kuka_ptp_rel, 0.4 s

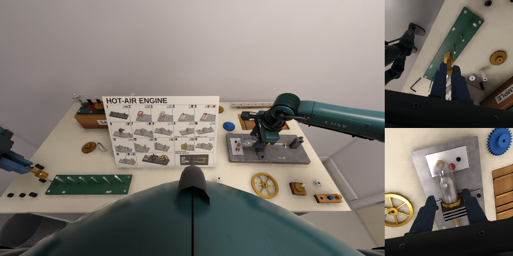R joints 73 58 -93 109 -112 69 147, 449 -249 114, 18 4 -98, 98 -3 18, 44. L joints 71 106 -79 119 -84 79 121, 282 463 217, 2 -9 -100, 95 31 -1, 9. Torso joints 491. Base. Head 0 50. Camera 106 0 594, 64 0 -77, 0 -100 0

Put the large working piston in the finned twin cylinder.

R: PTP_REL {A1 9.96, A2 -1.46, A3 4.95, A4 1.18, A5 16.57, A6 9.21, A7 -3.66}
R: GRIP(26.8)
L: PTP_REL {A1 2.03, A2 -9.34, A3 2.22, A4 2.55, A5 8.17, A6 -3.08, A7 -11.92}
L: GRIP(0.0)
SET_torso({t1 -0.9})
